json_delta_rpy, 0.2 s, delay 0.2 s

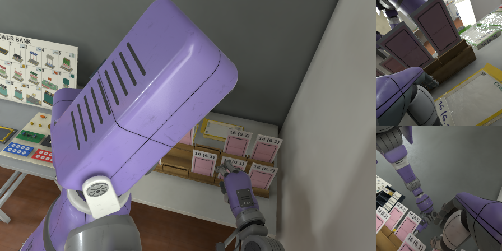R 337 80 249, 4 76 -64, 6 64 76, 24, tips 15 28 124, 24 66 126, 6 66 125, -10 40 66. L 360 461 53, -1 -3 -100, 49 87 -3, 96, tips 15 16 121, 21 -106 124, 4 -110 124, -13 -110 120. Base. Camera 117 -259 857, 22 65 -72, 96 -27 5

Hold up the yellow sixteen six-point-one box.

{"left": {"position": {"x": -0.3, "y": 0.0, "z": -14.7}}}
